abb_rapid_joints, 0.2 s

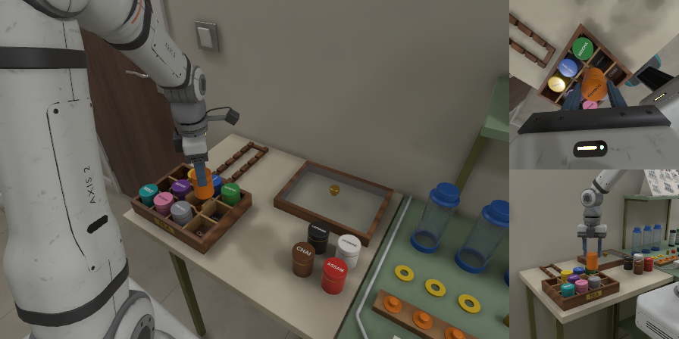R joints -29 13 123 0 44 71, 420 201 152, 0 0 -100, -67 -74 1, 47. Torso joints 524. Base. Camera 53 -271 627, 60 50 -63, 61 -79 -5
MoveAbsJ [-29.2,13.4,122.5,-0.1,44.4,71.4], vmax, fine, tool0;
g_MoveTo 47.3;
Set_torso [524.3];
Set_base [0.0,0.0,0.0];

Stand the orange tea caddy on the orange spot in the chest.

MoveAbsJ [-32.2,15.7,121.1,0.5,43.4,73.9], vmax, fine, tool0;
g_MoveTo 43.3;
Set_base [-0.1,0.1,0.0];
